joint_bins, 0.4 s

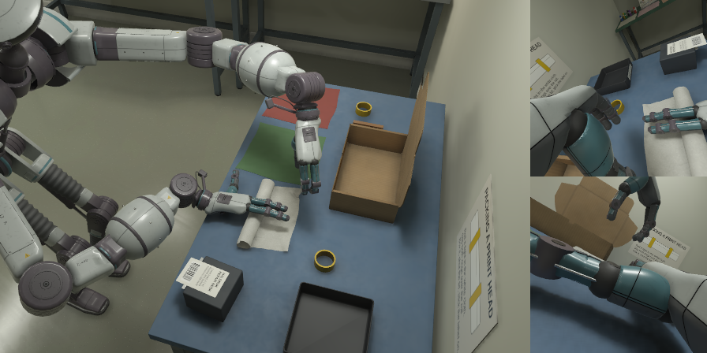R joints 88 34 -81 107 -9 -70 89, 824 -10 811, 55 7 -83, 83 -3 55, 119, tips 154 1 39, 38 177 120, 6 189 125. L joints 115 26 -73 61 97 -67 -31, 945 61 992, 0 -1 -100, -47 88 -1, 82, tips 21 -7 153, 30 -109 155, 6 -109 155. Torso joints 384. Base. Camera 1096 -807 1939, -20 65 -74, 96 29 0

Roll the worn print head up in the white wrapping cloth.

130 129 127 132 130 125 128 255 128 128 128 128 128 128 128 128 128 133 135 116 148 96 143 201 173 128 131 128 128 127 128 128 128 128 128 128 128 128
